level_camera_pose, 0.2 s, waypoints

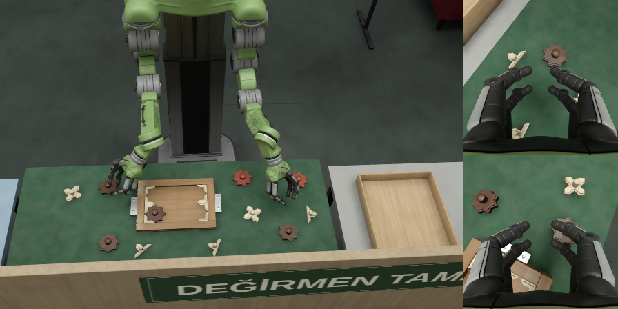R -346 1595 943, -54 78 -32, -51 0 86, 34, tips 18 -25 147, 18 25 147, -18 25 147, -18 -25 146. L 284 1578 905, 35 79 -51, -83 0 -56, 27, tips 18 22 146, 18 -22 146, -18 -22 146, -18 22 146. Base. Camera 1674, 4 82 57, 100 -5 0
R413899486446578468449500586034t500500500i500500500m500500500r500500500 L571894476535579449417500444027t500500500i500500500m500500500r500500500 B500500500

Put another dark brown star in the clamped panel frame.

R403902492443579476461500592034m500501500 L571894476535579449417501444028
